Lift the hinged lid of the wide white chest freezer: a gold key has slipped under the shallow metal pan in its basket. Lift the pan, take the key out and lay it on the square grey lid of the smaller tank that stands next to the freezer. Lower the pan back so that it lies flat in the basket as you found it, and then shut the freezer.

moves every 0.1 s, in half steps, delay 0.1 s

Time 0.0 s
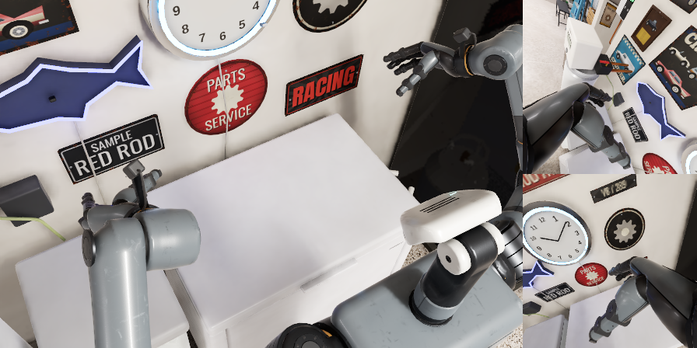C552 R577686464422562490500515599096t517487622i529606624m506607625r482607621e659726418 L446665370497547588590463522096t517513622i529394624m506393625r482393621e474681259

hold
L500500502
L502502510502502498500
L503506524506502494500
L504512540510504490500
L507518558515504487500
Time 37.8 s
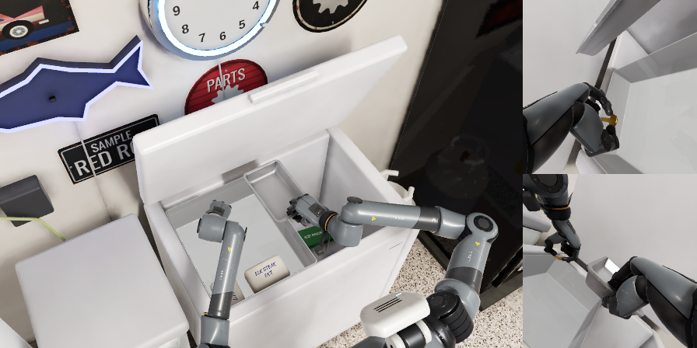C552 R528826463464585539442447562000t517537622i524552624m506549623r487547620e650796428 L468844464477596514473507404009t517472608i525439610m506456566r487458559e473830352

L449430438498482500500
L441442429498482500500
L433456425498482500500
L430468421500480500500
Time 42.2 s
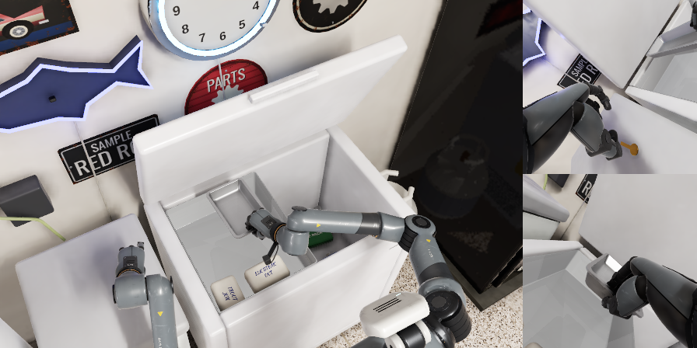C552 R496846461476593529441462571000t517536622i524551624m506549623r487547621e612810435 L420810409478595521512524404025t517482608i526426609m506456575r487460566e457830317

R465590518488504491500 L567422527534504492500
R471586515486504489500e449526482 L567424527532504493500
R481582511485504487500e453524480 L569424527530504493500
R490574506483504487500 L571424529526504495500
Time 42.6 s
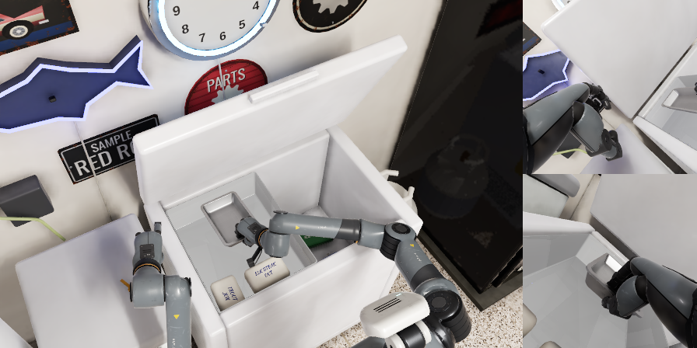C552 R487868464486597519440477577000t517536622i524551624m506549623r487547621e597817431 L436791417485587547511549414026t517482607i527425609m506456575r487460566e461832325

R496566500482504489500 L571424531522502495500
R502556494484502489500 L573428531520502495500
R507550488486502489500 L573426531518502497500i500499500
R507542488488500491500 L573426533514504499500
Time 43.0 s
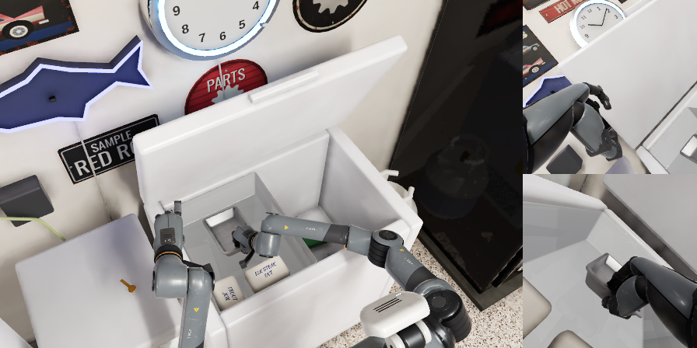C552 R487880463494600508441490580000t517536622i524551624m506549623r487547621e592819429 L450776424488579560512561422026t517482607i527425609m506456575r487460566e461830332

R506536490490500494500 L573426533512504499500t500501500
R506534492490500494500 L574430535510502500500e505456562
R504534494490500494500t504528488r500497498 L574430535508500500500t500501500i500499500e509450566
R502532494490500494500 L574428535506502500500
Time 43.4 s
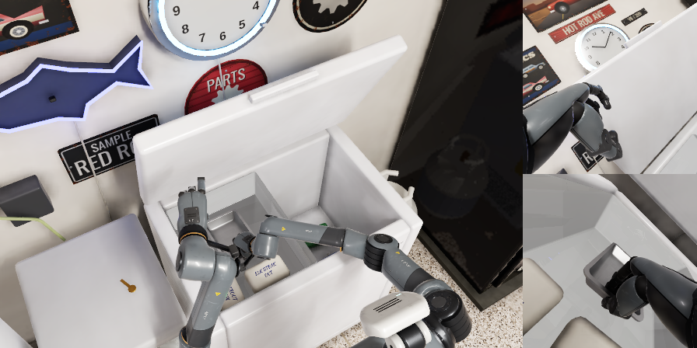C552 R488889461500600500441500581000t517535623i524550623m506549623r487547620e589821427 L465760432490574567511568427027t517483607i527424609m506456575r487460566e461821345

R502528496492500494500t503522492i498481490m500492496r500498499 L574428535506502500500t500501500
R502518496t501508498i500494498m500497499r500499500 L574430535506502500500
Rt500501500i500501500m500501500r500501501 L574430535506502500500i500499500
Rt499500500i500501500r500502500 L574428537506502500500
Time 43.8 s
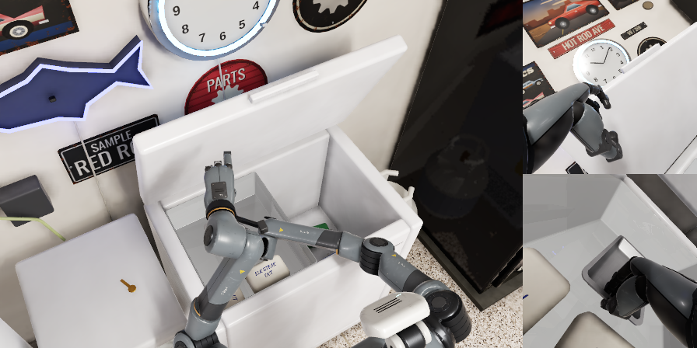C552 R489894460504600496441506580000t517533623i524550624m506549623r488546620e587822425 L481744440490571570510570430028t517484608i527424609m506456575r487460566e464808358

Rt499500499i500502499m500502499r500503500 L574430537506502502500t500501500
Rt499499499i500502500m500502500r500503500 L569436533506500502500
R500500500498500500500t500496499i501508500m500508500r499508500 L561444529506500500500
Rt500489500i502517501m500515501r498518501 L547456522504502500500
